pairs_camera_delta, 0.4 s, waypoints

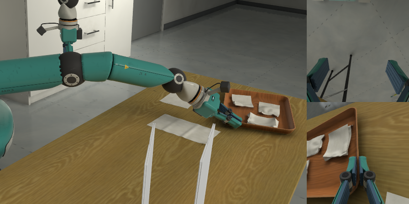R 246 58 1270, 81 51 29, -23 73 -65, 4. L -306 -140 1526, -8 92 38, -28 -39 88, 96. Camera 1280, 7 -92 -38

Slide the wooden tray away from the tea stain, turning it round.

R: position x=+0 y=+1 z=+0 rotation rx=-1.1 ry=-0.5 rz=-0.3 grip=+15 | L: position x=+0 y=+0 z=+0
